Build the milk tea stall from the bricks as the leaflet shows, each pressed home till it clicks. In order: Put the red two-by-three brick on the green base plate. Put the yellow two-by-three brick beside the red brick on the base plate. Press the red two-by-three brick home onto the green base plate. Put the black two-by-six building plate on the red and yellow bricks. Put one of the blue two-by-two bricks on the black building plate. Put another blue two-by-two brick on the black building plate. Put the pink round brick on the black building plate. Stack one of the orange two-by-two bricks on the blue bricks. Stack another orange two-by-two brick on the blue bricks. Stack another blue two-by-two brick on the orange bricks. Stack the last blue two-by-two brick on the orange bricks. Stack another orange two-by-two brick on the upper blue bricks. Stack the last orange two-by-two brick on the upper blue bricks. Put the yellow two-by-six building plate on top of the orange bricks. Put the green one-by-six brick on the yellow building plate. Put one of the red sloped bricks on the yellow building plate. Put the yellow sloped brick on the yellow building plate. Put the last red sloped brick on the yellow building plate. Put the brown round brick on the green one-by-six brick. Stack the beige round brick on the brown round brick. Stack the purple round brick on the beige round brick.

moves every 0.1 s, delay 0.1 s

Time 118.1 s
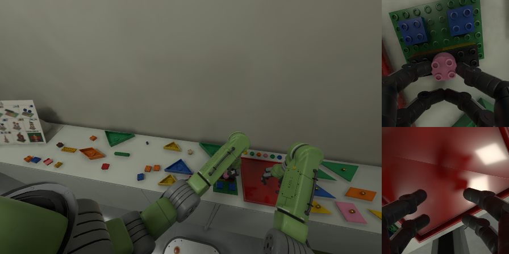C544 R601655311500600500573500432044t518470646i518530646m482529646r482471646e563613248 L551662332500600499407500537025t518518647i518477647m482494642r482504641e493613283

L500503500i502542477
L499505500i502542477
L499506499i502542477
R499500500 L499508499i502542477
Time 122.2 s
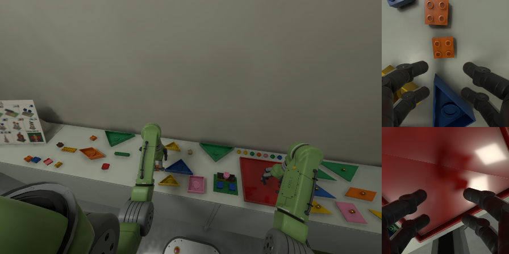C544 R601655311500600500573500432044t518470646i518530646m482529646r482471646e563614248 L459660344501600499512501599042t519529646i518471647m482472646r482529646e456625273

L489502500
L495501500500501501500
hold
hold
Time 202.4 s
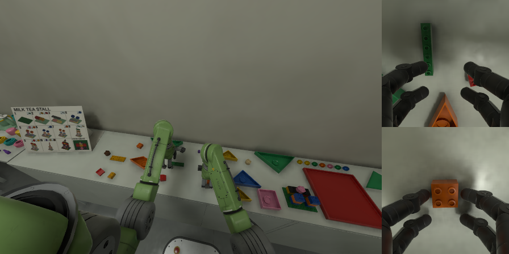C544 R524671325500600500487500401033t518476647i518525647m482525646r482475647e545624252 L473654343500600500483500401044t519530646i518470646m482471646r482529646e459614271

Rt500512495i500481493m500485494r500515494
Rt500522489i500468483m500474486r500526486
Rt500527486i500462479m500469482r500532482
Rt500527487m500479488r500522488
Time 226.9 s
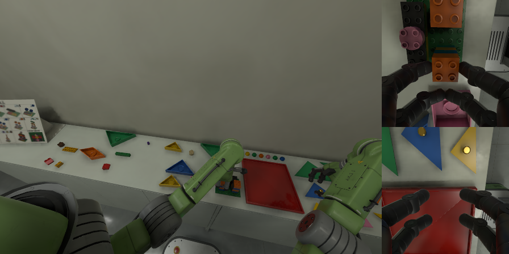C544 R640639302499600500482500402034t518474646i518524646m482525646r482475646e582598255 L538654316500600500481500402030t519522646i518477646m482493641r482507642e479608268

Rm500503501r500497501 Lt500505500i500495500m500492501r500508501
Lt500509500i500492500m500483503r500516503
L499498499t500507500i500494500m500482504r500517504
L499496499t500502500i500498500m500486503r500514503
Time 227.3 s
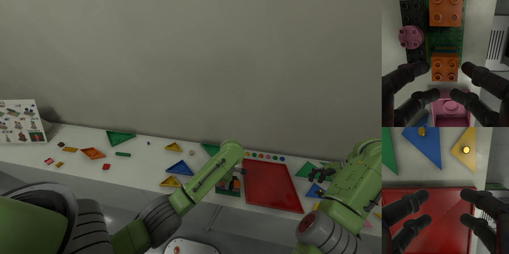C544 R640638302500600501482501402038t518473646i518526646m482527647r482473647e583598255 L538654316500600500481500402042t519529646i518471646m482483643r482517643e479608268

L499492499m500492502r500509502
L499487499m500496501
L496483501m500497501r500503501
L482483507
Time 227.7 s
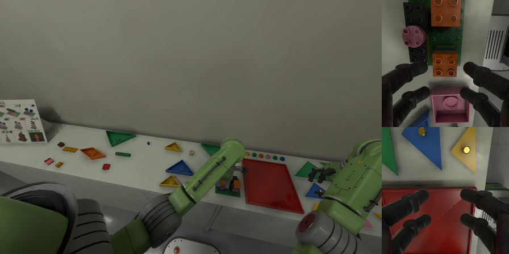C544 R640639302500600501482500402038t518473646i518526646m482527647r482473647e582598255 L538650316500600501481501402043t519529646i518470646m482472646r482528646e479607268

L465485515
L451490522
L443495526
L440499526
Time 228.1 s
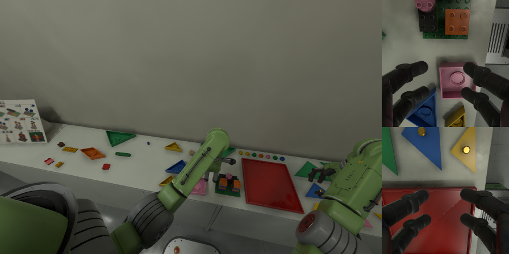C544 R640639302499600501482501402038t518473646i518526646m482527647r482473647e582598255 L523645323501600500481501402043t519529646i518471646m482471646r482529647e473604268

L441500526
L441501526
L440501525
L438500521
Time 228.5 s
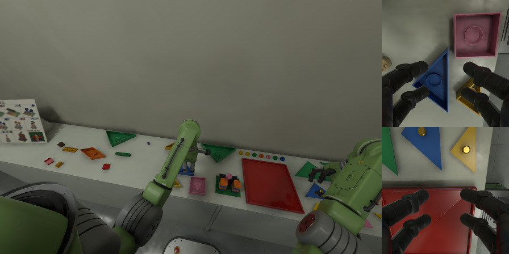C544 R640639302499600501482500402038t518473646i518526646m482527647r482473647e583598255 L498645335501600500481500402043t519529646i518471646m482471646r482529647e465606269

L437500516
L436500509
L435500503
L434499499
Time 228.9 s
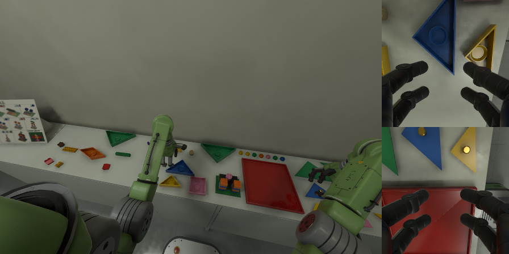C544 R640639302500600501482501402038t518473646i518526646m482527647r482473647e583598255 L472645341501600500481500402043t519529646i518471646m482471646r482529647e459606269

L434500497
L435500495
L436501495
L440500496
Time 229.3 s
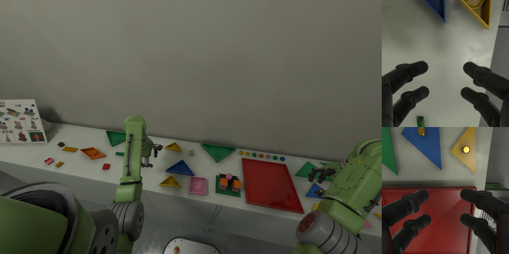C544 R640639302500600501482501402038t518473646i518526646m482527647r482473647e583598255 L445645340501600500481501402043t519529646i518471646m482471646r482529647e453608267

L446501496
L458502497
L470503497
L484502498
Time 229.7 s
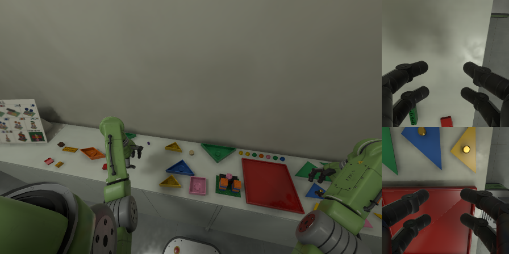C544 R640638302500600501482501402038t518473646i518526646m482527647r482473647e583598255 L425646339501600500481501402043t519529646i518471646m482471646r482529647e448608270

hold
hold
hold
B500501500
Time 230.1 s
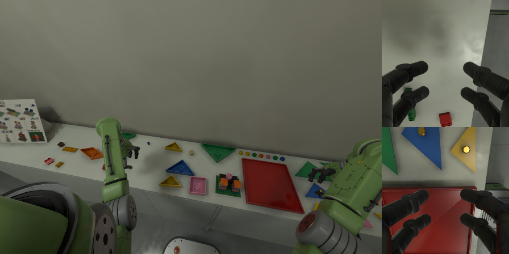C544 R640639302500600501482501402038t518473646i518526646m482527647r482473647e583598255 L422646339500600500481500402043t519529646i518471646m482471646r482529647e447609270

L499500499 B500505500
B500511500
B500517500
Le499504504 B500522500
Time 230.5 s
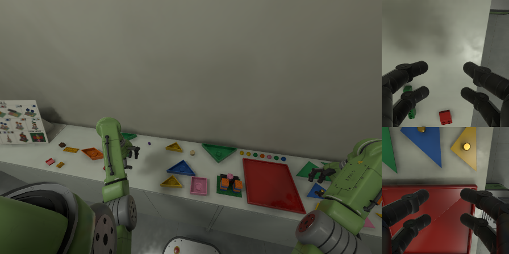C544 R639639302499600501482501402038t518473646i518526646m482527647r482473647e582598255 L421646339500600500481500402043t519529646i518471646m482471646r482529647e446609270

B500527500
B500533500
B501538500
B501543500
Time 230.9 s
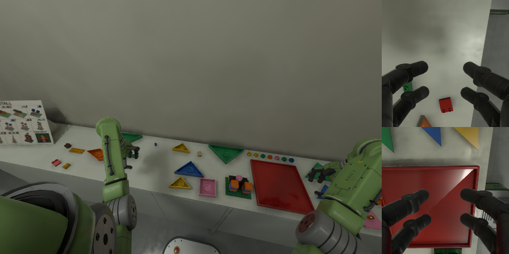C544 R640639302499600501482501402038t518473646i518526646m482527647r482473647e584598255 L422646339500600500482500402043t519529646i518471646m482471646r482529647e448610270

B500547500
B500551500
B500555500
B501559500
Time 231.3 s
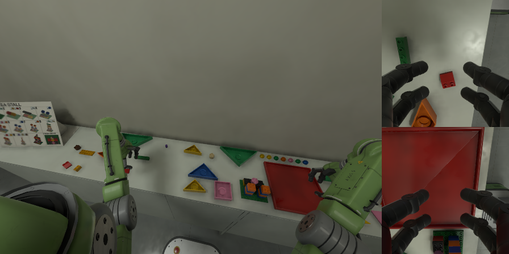C544 R640639302500600501482501402038t518473646i518526646m482527647r482473647e585598254 L422646339500600500481500402043t519529646i518471646m482471646r482529647e449610270

B500562500
B500565500
B500567500
B501569500
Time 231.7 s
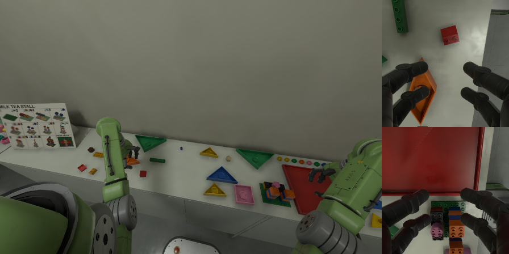C544 R640639302500600501482500402038t518473646i518526646m482527647r482473647e586598254 L422646339500600500481500402043t519529646i518471646m482471646r482529647e450610270

B501570500
B501571500
B500572500
B500572500
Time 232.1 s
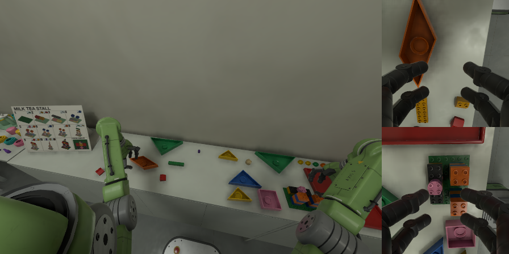C544 R640639302500600501482500402038t518473646i518526646m482527647r482473647e587598254 L422646339500600500481500402043t519529646i518471646m482471646r482529647e450610270

B500571500
B501570500
B501569500
B501567499
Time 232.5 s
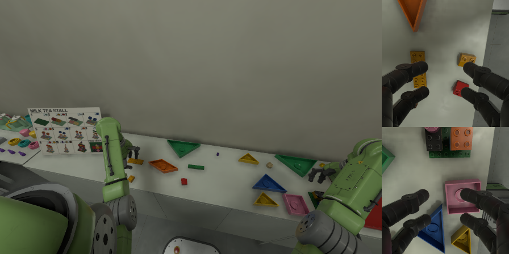C544 R640638302500600501482501402038t518473646i518526646m482527647r482473647e587598254 L422646339500600500481500402043t519529646i518471646m482471646r482529647e451610270

B500565499
B500563500
B500559501
B501556500
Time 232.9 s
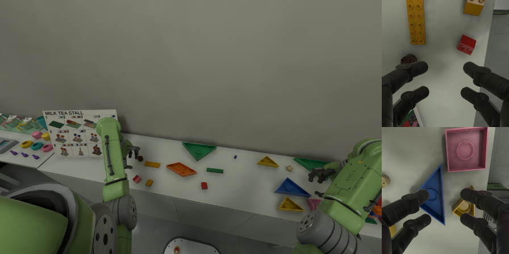C544 R640638302500600501482500402038t518473646i518526646m482527647r482473647e586598254 L422646339500600500481500402043t519529646i518471646m482471646r482529647e450610270

B501552500
B500548500
B500543500
B500539500
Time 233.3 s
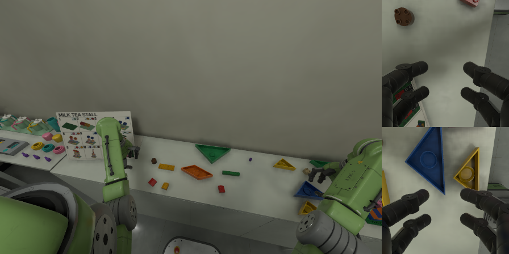C544 R640638302500600500482500402038t518473646i518526646m482527647r482473647e586598254 L422646339500600500481500402043t519529646i518471646m482471646r482529647e450610270

R501500498500500500500 B500534500
B500528500
B500523500
B500517500
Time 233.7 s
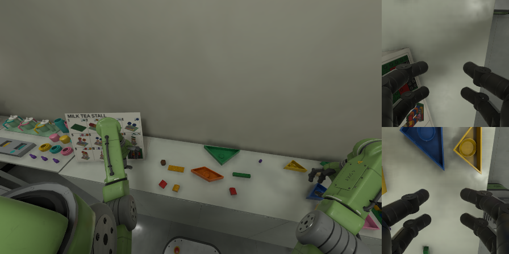C544 R640638302500600500482500402038t518473646i518526646m482527647r482473647e585598255 L422646339500600500481500402043t519529646i518471646m482471646r482529647e449610270

B500512500
hold
hold
hold
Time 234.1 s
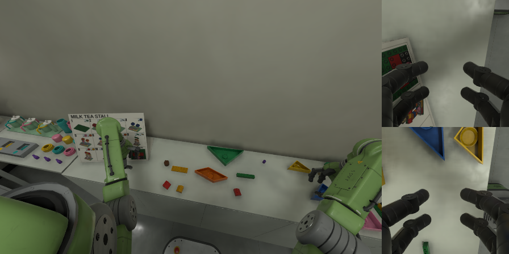C544 R640638302500600500482500402038t518473646i518526646m482527647r482473647e584598255 L422646339500600500481500402043t519529646i518471646m482471646r482529647e448610270

hold
hold
hold
R497499500
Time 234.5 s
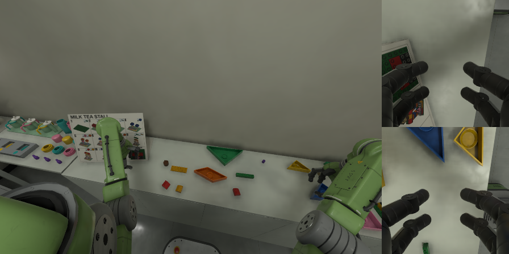C544 R640639302500600500482500402038t518473646i518526646m482527647r482473647e583598255 L422646339500600500481500402043t519529646i518471646m482471646r482529647e446610271

R489500501
R479502504
R467504507e482513497 Le500499501
R457505510
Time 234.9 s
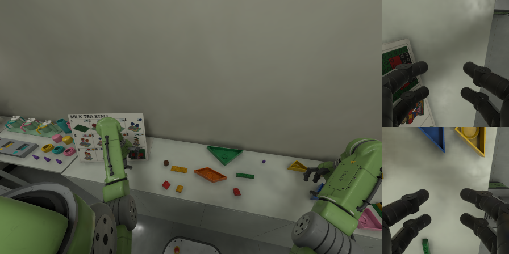C544 R634639304500600500482500402038t518473646i518526646m482527647r482473647e580599254 L422646339500600500481500402043t519529646i518471646m482471646r482529647e447610270

R448507512
R443507514
R441508514
R441508514
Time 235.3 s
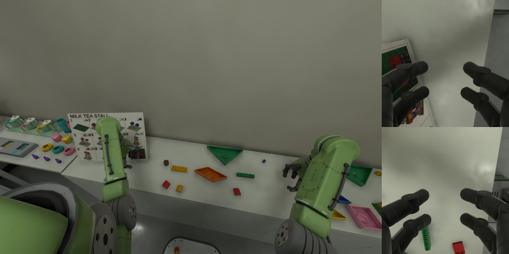C544 R612641309501600501482501402038t518473646i518526646m482527647r482473647e570604251 L422645339500600500481500402043t519529646i518471646m482471646r482529647e447608270

R441508514
R441508514
R441508515
R441508515
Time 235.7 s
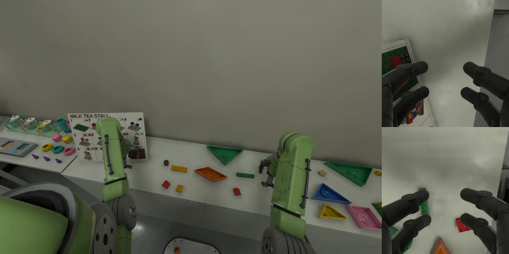C544 R588645316501600500483500402038t518473646i518526646m482527647r482473647e561608249 L422645339500600500481500402043t519529646i518471646m482471646r482529647e447608271

R441508514
R441508514
R440508514
R441508514e487502511
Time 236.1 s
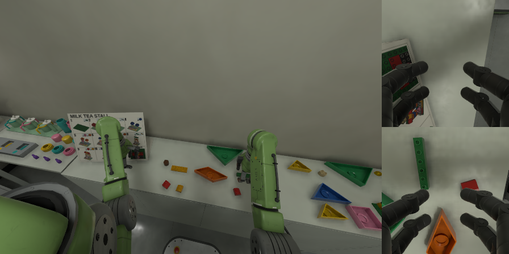C544 R563648323501600500482500402038t518473646i518526646m482527647r482473647e555612250 L422645339500600500481500402043t519529646i518471646m482471646r482529647e447608270

R441508515e486497513
R441507515e485496515
R441508514e483498517
R441507514e481502520 Le500499501
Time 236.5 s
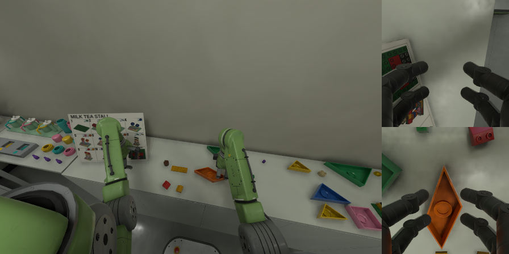C544 R538653329501600500483500402038t518473646i518526646m482527647r482473647e549612255 L422646339500600500481500402043t519529646i518471646m482471646r482529647e447609270

R441507515
R441507515
R441507515
R442507514
